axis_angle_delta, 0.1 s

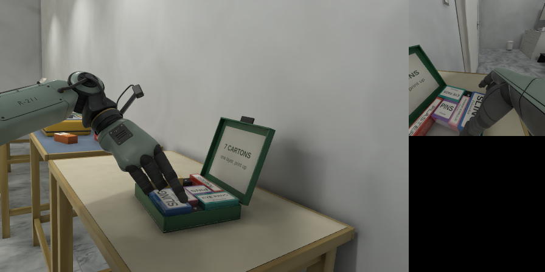R 442 -301 74, 39 -44 -81, -75 -66 0, 82, tips 19 -13 147, 20 123 149, 8 53 89, -13 49 79. Base. Camera -100 -488 274, 96 21 -16, 23 -97 7

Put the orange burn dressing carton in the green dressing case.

position: 0.0 0.0 0.3; rotation: -0.83 0.09 -0.56 0.1; gripper: 8.2; thumb: 0.0 0.0 0.0; index: 0.0 0.1 0.0; middle: 0.0 0.0 0.0; ring: 0.0 0.0 0.0
base: 0.0 0.0 0.0
